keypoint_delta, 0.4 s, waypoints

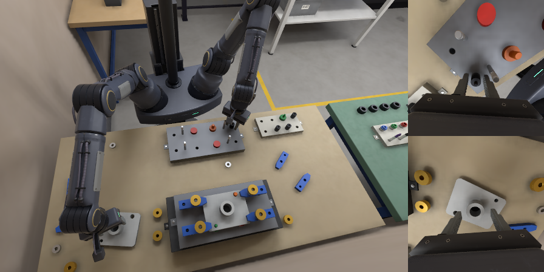R -274 768 70, 0 100 0, -89 0 -46, 68. L 177 783 514, 0 100 0, -83 0 56, 34. Base. Camera 833, 5 87 50, 100 -6 0

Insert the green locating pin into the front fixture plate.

R500500500 L500493499504500498497500503 B500500500
